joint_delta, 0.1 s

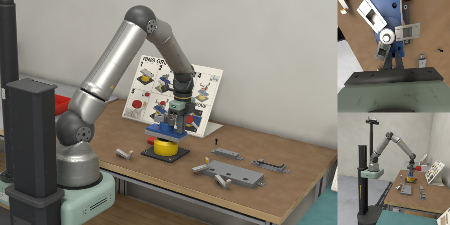R joints 20 32 17 103 -12 47 95, 552 -61 963, 0 1 -100, 100 -4 0, 9. Torso joints 552. Base. Camera -1106 -1050 1691, 80 50 -32, 55 -84 4

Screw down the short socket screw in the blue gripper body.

R481500479497508500560515 B500500500
